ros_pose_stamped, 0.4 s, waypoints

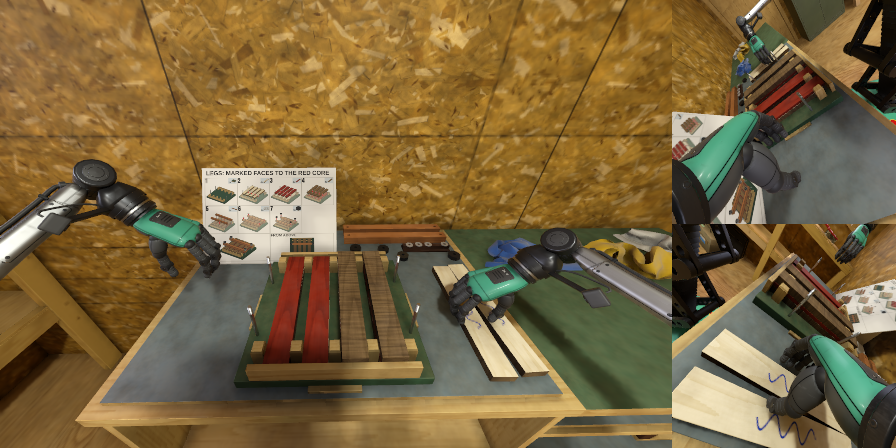R 459 -317 425, 1 2 -100, 0 100 2, 56, tips 15 9 124, 21 80 125, 4 80 125, -12 81 122, -28 83 109. L 484 307 542, 0 0 -100, -3 100 0, 57, tips 15 -11 124, 21 -83 126, 4 -83 126, -13 -83 122, -27 -85 109. Base. Head 0 26. Camera 132 2 871, 86 0 -52, 0 -100 0
right_pose: {position: {x: 0.4591, y: -0.3170, z: 0.4255}, orientation: {x: -0.001, y: 1.000, z: 0.012, w: 0.005}}
right_gripper: {position: 0.0564}
right_thumb: {thumb_x: 0.0155, thumb_y: 0.0088, thumb_z: 0.1239}
right_index: {index_x: 0.0212, index_y: 0.0802, index_z: 0.1252}
right_middle: {middle_x: 0.0041, middle_y: 0.0801, middle_z: 0.1253}
right_ring: {ring_x: -0.0122, ring_y: 0.0814, ring_z: 0.1218}
right_little: {little_x: -0.0276, little_y: 0.0831, little_z: 0.1091}
left_pose: {position: {x: 0.4842, y: 0.3071, z: 0.5420}, orientation: {x: 0.015, y: -1.000, z: 0.002, w: 0.000}}
left_gripper: {position: 0.0567}
left_thumb: {thumb_x: 0.0152, thumb_y: -0.0109, thumb_z: 0.1242}
left_index: {index_x: 0.0210, index_y: -0.0825, index_z: 0.1255}
left_middle: {middle_x: 0.0044, middle_y: -0.0827, middle_z: 0.1256}
left_ring: {ring_x: -0.0126, ring_y: -0.0831, ring_z: 0.1218}
left_little: {little_x: -0.0274, little_y: -0.0845, little_z: 0.1095}
base: {forward: 0.0000, left: 0.0000, turn_left: 0.000}
head: {pan: 0.000, tilt: 0.452}

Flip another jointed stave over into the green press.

right_pose: {position: {x: 0.4586, y: -0.3170, z: 0.4088}, orientation: {x: -0.002, y: 1.000, z: 0.025, w: 0.000}}
right_gripper: {position: 0.0413}
right_thumb: {thumb_x: 0.0137, thumb_y: 0.0147, thumb_z: 0.1249}
right_index: {index_x: 0.0212, index_y: 0.0798, index_z: 0.1257}
right_ring: {ring_x: -0.0123, ring_y: 0.0822, ring_z: 0.1218}
left_pose: {position: {x: 0.4864, y: 0.3060, z: 0.5410}, orientation: {x: 0.015, y: -1.000, z: 0.001, w: 0.001}}
left_gripper: {position: 0.0576}
left_thumb: {thumb_x: 0.0151, thumb_y: -0.0111, thumb_z: 0.1242}
left_index: {index_x: 0.0210, index_y: -0.0823, index_z: 0.1255}
left_middle: {middle_x: 0.0034, middle_y: -0.0833, middle_z: 0.1256}
left_ring: {ring_x: -0.0126, ring_y: -0.0829, ring_z: 0.1218}
base: {forward: 0.0003, left: -0.0002, turn_left: 0.000}
